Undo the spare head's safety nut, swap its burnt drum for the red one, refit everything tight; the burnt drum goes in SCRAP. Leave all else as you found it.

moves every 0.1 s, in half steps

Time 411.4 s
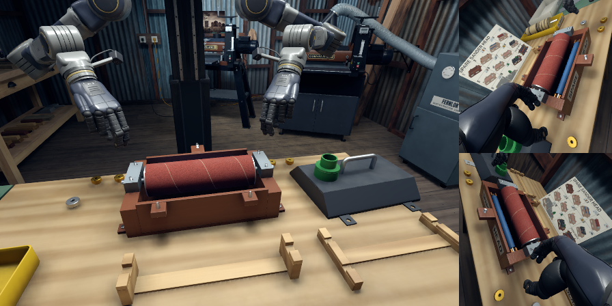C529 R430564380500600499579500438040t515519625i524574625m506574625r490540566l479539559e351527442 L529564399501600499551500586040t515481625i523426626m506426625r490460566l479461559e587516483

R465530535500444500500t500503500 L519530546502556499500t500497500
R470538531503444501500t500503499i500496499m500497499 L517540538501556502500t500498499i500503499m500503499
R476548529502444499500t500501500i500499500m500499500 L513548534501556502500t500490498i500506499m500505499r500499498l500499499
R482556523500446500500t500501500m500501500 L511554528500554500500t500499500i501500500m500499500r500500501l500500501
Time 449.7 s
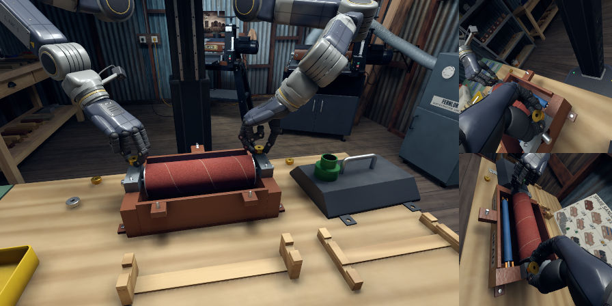C529 R444570369501600499589499454018t514532624i524564625m506565625r490543556l478542551e361473401 L519570382501600499593499464018t516470624i524437626m506437625r490458556l478458550e582500432

R501500506502534499500 L498500501501536497500
R500500504502540499500 L498498501502538499500
R500500504500542500500 L498498501500540500500
R502500504500540500500 L498500501500540500500e474496466
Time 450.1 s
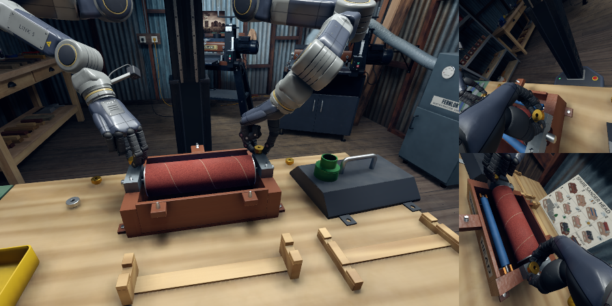C529 R444570369501600499572499431018t514532624i524564626m506565625r490543556l478542551e354489406 L519570382500600500579500438018t517470624i524437626m506437625r490458556l478458550e577500425

R502500504501544502500 L500500500500544500500
R502500504503568501500e517598503 L498500501499566498500t499483495m500507497r500499500e456490447
R501500502502592499500 L498500501499590498500
R501500502500606500500e574614464 L498500501500604500500e433484438
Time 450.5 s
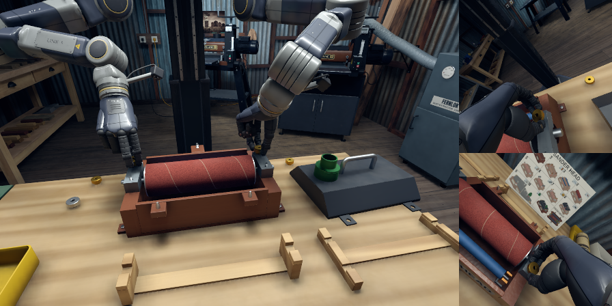C529 R445570369502600500525499403018t515532624i524564626m506564625r490543556l478542551e357510408 L519571382500600500534500406018t516470624i524437626m506437625r490457556l478458550e568498415

R501498502501610502500 L498500501500608500500
R501500502501600502500e604582453 L498500501500600500500e444480457
R500500504501582502500t502514496i499493498m500494497 L498498501500582500500t499487496i499507498m500506498
R500498504501522502500t501505499i500498499m500498499 L498498501499520498500t500495499i499503499m500503499
